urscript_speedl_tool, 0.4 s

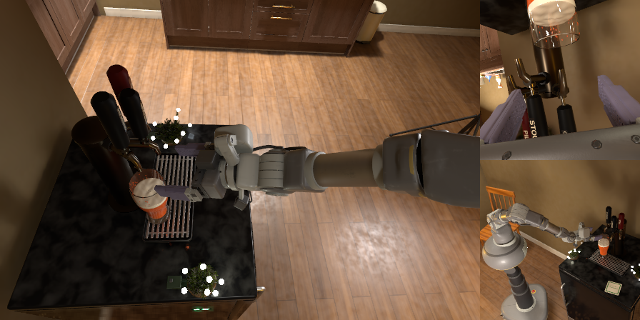R -98 481 304, -90 38 23, -25 0 -97, 94. Camera 763, 7 82 57, 100 -8 0

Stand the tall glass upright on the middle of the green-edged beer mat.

speedl(in_tool([0.210, 0.005, 0.083, -0.01, 0.01, 0.01]), a=5)
rq_move(0)
